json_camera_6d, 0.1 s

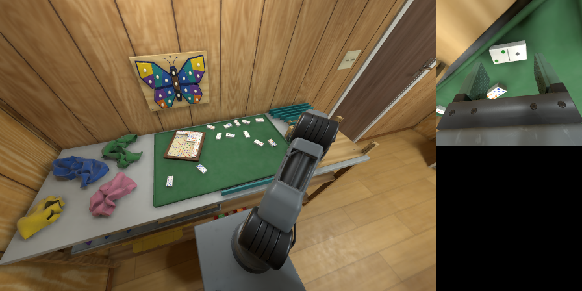R 425 13 842, 1 67 75, -21 73 -65, 71. Base. Camera 689, 0 -67 -75
{"arm": {"position": [0.425, 0.013, 0.842], "rotation": [0.977, 0.155, -0.146, -0.212, 0.729, -0.651], "gripper": 0.071}, "base": [0.000, 0.000, 0.000]}

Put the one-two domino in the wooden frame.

{"arm": {"position": [0.426, 0.019, 0.849], "rotation": [0.975, 0.161, -0.151, -0.221, 0.728, -0.649], "gripper": 0.067}, "base": [0.000, 0.000, 0.000]}
